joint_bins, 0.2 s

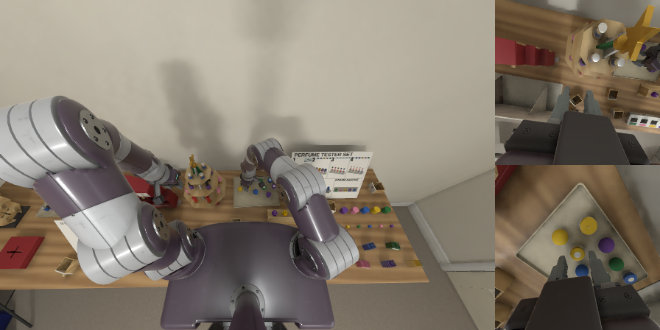R joints -26 62 35 62 0 20 -35, 438 -5 51, 0 0 -100, 88 -48 0, 43. L joints 27 -2 26 132 19 16 -44, 307 291 333, 17 -1 -98, 0 -100 1, 30. Torso joints 875. Base. Head 0 57. Camera 12 1 938, 54 0 -84, 0 -100 0

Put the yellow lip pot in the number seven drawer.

128 138 126 121 128 128 128 116 128 128 128 128 128 128 128 80 128 128 128 128 128 128
